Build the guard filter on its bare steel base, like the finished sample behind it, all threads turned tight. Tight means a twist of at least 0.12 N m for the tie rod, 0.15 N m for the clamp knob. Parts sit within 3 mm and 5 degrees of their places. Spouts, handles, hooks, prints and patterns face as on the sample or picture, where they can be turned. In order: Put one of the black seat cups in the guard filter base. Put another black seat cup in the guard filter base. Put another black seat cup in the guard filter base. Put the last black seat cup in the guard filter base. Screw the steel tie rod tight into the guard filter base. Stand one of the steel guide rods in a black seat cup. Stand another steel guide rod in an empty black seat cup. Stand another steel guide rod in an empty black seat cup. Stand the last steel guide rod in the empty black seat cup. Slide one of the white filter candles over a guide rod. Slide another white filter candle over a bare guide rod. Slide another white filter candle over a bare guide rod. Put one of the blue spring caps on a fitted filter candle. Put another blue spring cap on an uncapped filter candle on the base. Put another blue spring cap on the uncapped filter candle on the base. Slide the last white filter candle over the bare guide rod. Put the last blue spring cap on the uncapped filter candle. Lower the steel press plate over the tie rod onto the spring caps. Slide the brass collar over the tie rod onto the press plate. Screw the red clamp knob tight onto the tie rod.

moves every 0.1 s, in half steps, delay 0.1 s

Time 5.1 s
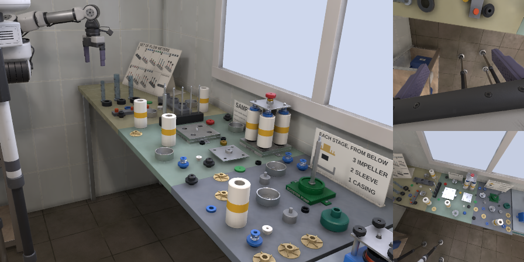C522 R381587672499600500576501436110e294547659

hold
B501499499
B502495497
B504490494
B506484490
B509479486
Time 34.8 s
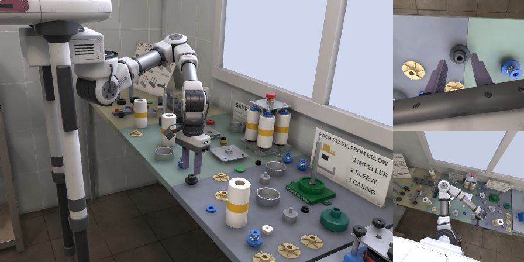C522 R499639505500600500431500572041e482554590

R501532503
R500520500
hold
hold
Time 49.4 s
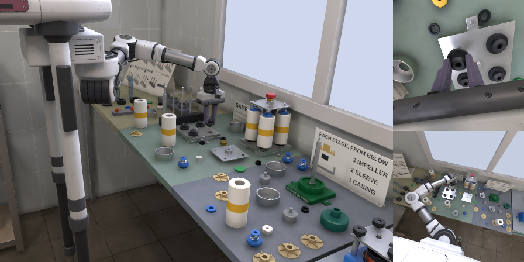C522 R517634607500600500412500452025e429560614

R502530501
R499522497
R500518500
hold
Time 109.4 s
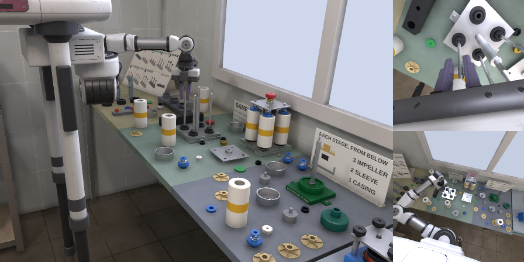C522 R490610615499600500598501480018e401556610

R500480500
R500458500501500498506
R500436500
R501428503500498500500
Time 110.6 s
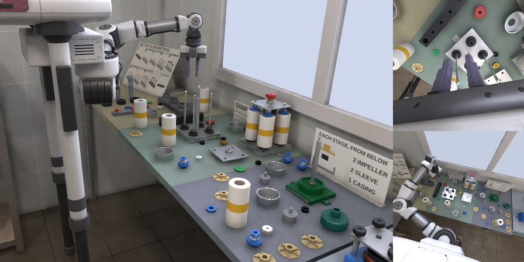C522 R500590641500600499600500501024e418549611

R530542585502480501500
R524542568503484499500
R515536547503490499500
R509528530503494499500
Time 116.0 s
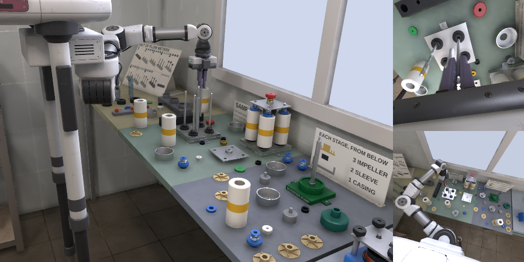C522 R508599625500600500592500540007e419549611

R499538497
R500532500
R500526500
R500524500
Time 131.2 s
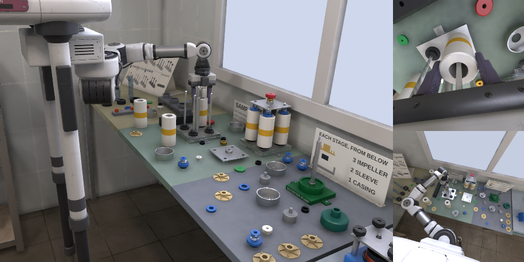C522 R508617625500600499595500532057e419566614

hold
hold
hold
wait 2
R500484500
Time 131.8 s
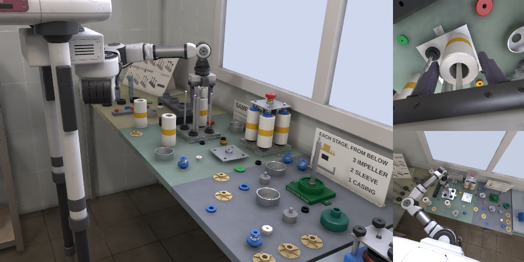C522 R508618625500600499595500532068e419566614

R500468500
R500450500
R500442500
R492432502
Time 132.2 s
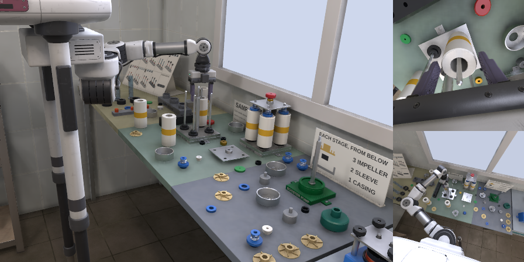C522 R508611625500600499595500532068e419562614

R480428503
R459426505
R439432507
R416458511e421468481
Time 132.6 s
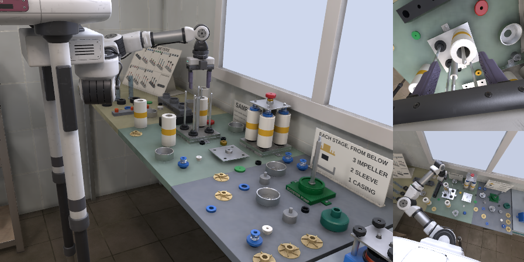C522 R502596625500600500595500532068e413555612

R402486512500500500500e404470474
R395508513e401486473
R396520514
R396528514
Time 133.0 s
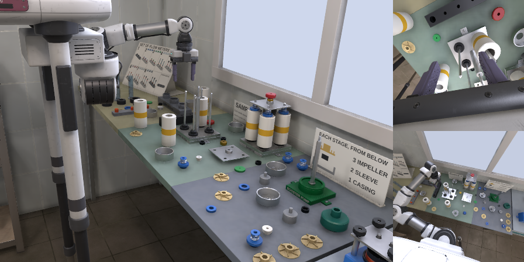C522 R483594628500600500595500532068e394552607

R399534513
R399538513
R402542512
R402544512
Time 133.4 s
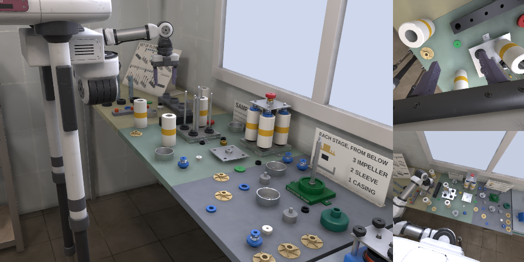C522 R463601630500600500595500532068e376558600

R406546512
R419546510502500501500
R436544508
R456534505
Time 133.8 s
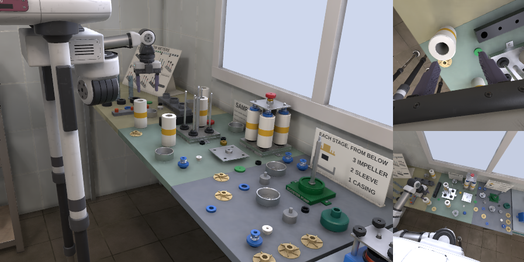C522 R445610632500600500595500532068e364564592

R471524502
R486514501
hold
hold
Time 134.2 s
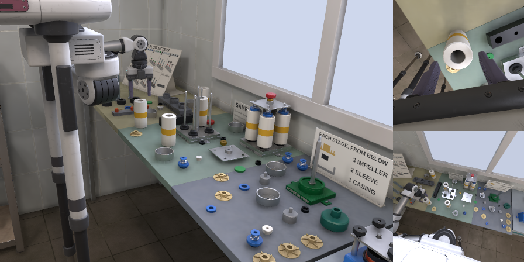C522 R440614633500600500595500532068e361566590

hold
R501514498
R501528498
R501538498
R500538500
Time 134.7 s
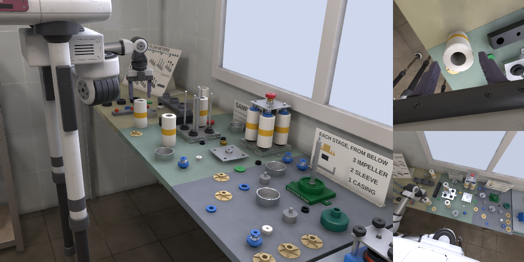C522 R440618633500600500595500532068e361568590

R500536500
R500532500
R500520500
hold
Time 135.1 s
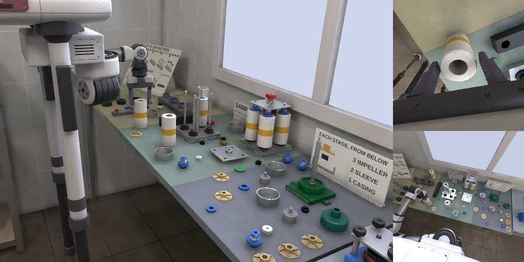C522 R440625633500600500595500532068e361571590

hold
R500500500500500500485
hold
hold
hold
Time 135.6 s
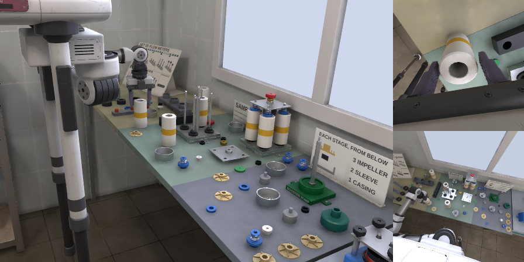C522 R440625633500600500595500532058e361572590

hold
hold
R500498500500500500495
hold
hold
R500500500
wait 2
R500486500
R500472500
R500456500
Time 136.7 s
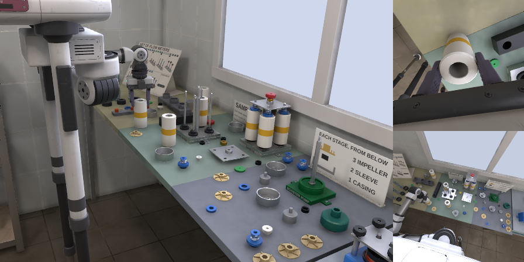C522 R440624633500600500595500532058e361570590

R500448500
R500438500
R503432499
R515420494
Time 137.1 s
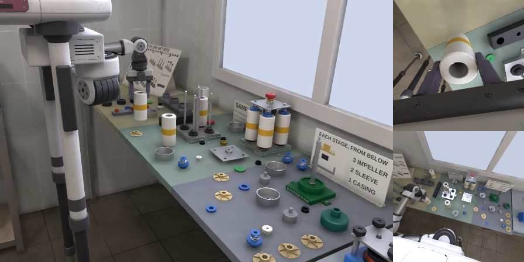C522 R440613633500600500595500532058e361564590

R533408491500498500500
R550404484500496500500e538416510
R563406478500494500500e548406508
R571410475500492500500
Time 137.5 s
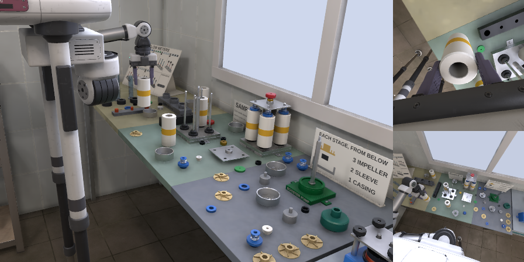C522 R447595630500600500594500534057e369549592

R581418474498492499500
R588426473498492499500e571466533
R592432471500492500500e577470534
R595438468500490500500e584480535
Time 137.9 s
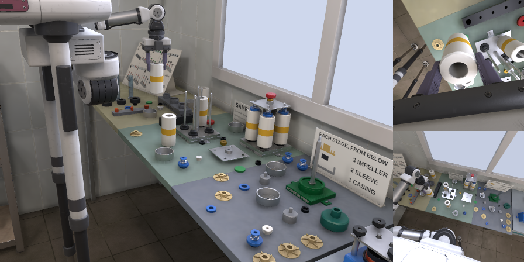C522 R464579625500600500592500539057e383541597

R599446466500490500500e592488537
R603454466500490500500e598494534
R605460467500490500500
R606466465501490498500
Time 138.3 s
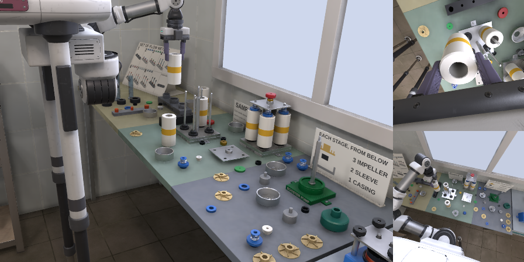C522 R484568618499600500589501545057e402537604

R607470463501490498500
R610482463500490500500
R609494464500490500500
R589516472501492498500
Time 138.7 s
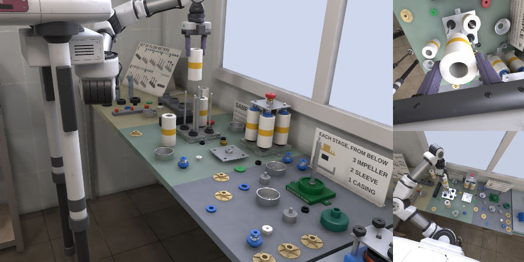C522 R505563611499600500586501552057e423532604

R563534480501494498500
R535540490
R517534494498498499500
R505520498
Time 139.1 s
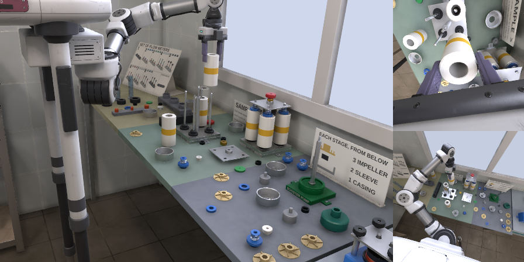C522 R517569607500600500584500555057e430534605

hold
hold
hold
R500500500
R500506500
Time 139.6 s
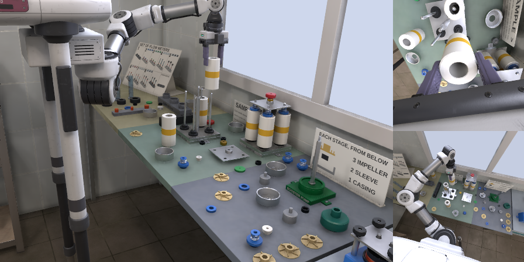C522 R518571607500600500583500555057e430535605

R500520500502500501500
R499532502
R501538503
R499548502
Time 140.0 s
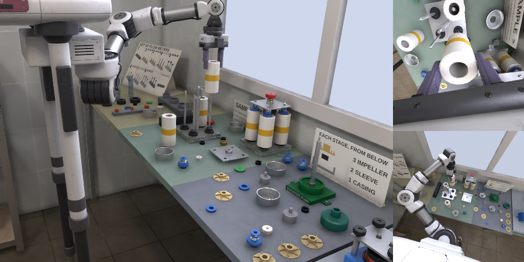C522 R518576607500600500583500555057e430537606

R500564500
R500580500
R500594500
R500596500
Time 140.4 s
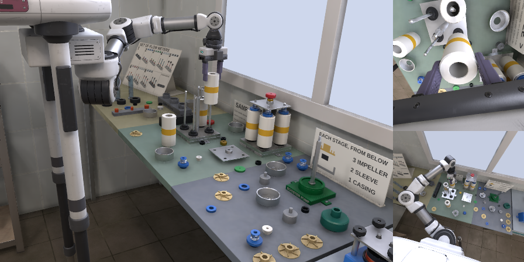C522 R518591607500600500583500555057e428544609

R500592500
R500580500
R500568500
R500554500
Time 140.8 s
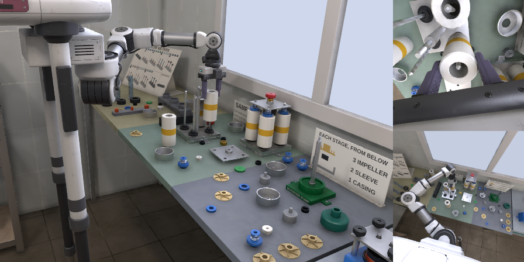C522 R518608607500600500583500555057e428551612

R500544500
R500534500
R500530500
R500522500
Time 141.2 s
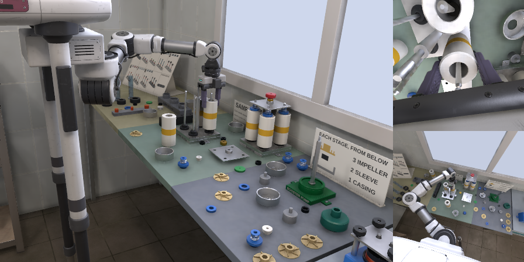C522 R518616608500600500583500555058e428555613

hold
R500502500
hold
hold
R500502500500500500511
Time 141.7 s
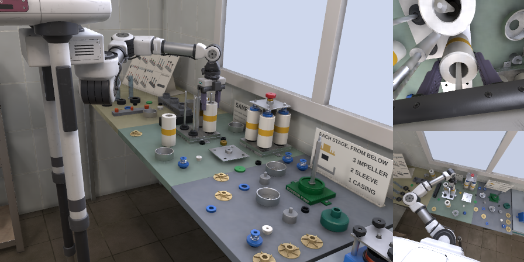C522 R518617607500600501583500555058e428556613

hold
hold
hold
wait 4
R500484500
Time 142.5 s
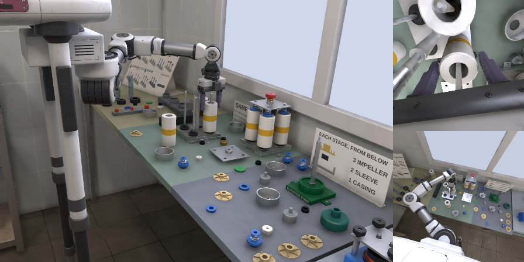C522 R518618607500600501583500555069e428556613

R500468500
R500450500
R500442500
R498432499
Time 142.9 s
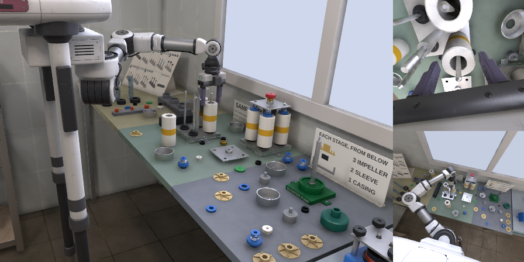C522 R518609607500600501583500555069e427552612

R491426495
R467428482
R442438468
R421456456e425466486
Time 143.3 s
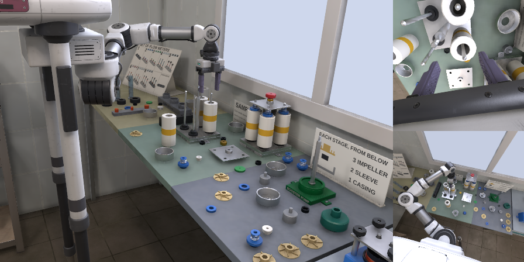C522 R512595604500600501583500555069e422545609

R412474453
R406492450
R407506449
R409520450
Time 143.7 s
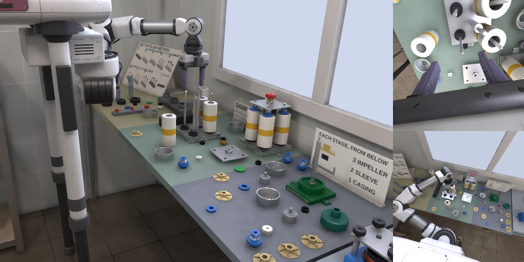C522 R494592595500600501583499555069e405542606

R413534452
R423554457497500501500
R435570464
R460576478
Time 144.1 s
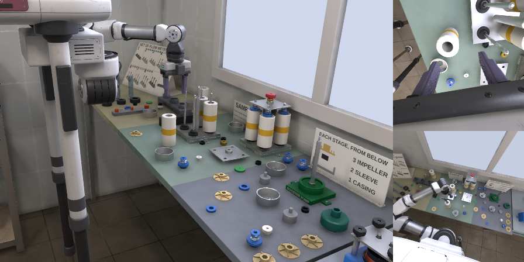C522 R478602586500600501583500555069e390547603

R479570488
R493554496
R498538499
R500520500
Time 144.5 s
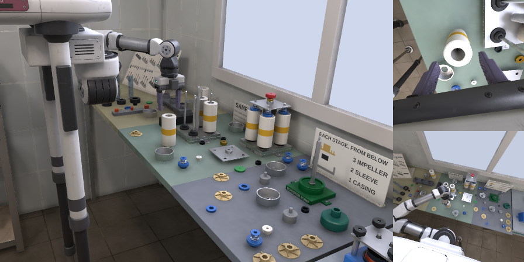C522 R475613584500600500583500555069e387552604

hold
hold
hold
R500514500
R498528499
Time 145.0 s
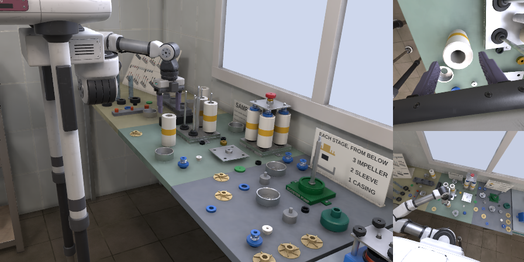C522 R475615584500600500583500555069e387552604

R498540499
R498540499
R500538500
R500532500
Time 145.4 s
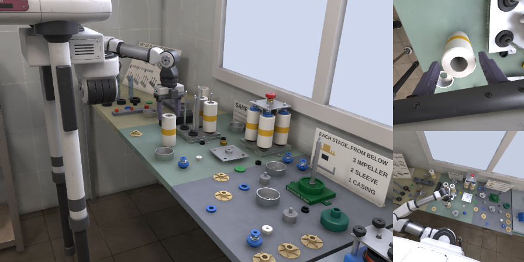C522 R475623584500600500583500555069e388556605

R500520500
hold
hold
R500498500500500500485
hold
